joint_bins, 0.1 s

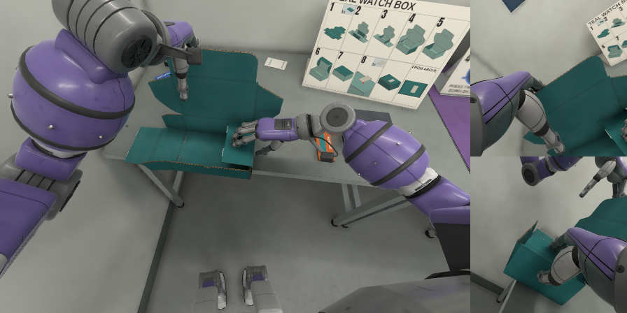R joints 28 44 -31 105 95 -53 -62, 390 -89 918, 10 40 -91, 21 89 41, 62, tips 21 30 124, 21 106 124, 4 107 126, -13 107 121. L joints 59 24 -38 128 22 -99 40, 475 52 1118, 24 -6 -97, -94 22 -25, 96, tips 11 12 123, 21 -106 124, 4 -108 125, -13 -107 121. Torso joints 510. Base. Head -6 60. Camera 102 -7 1388, 50 -5 -87, -10 -99 0

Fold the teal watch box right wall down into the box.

133 128 124 130 120 125 135 158 128 128 128 128 128 128 128 128 128 128 128 128 128 128 128 128 128 128 128 255 128 128 128 128 128 128 128 128 128 128 128 128 128 128 128 128 128 128
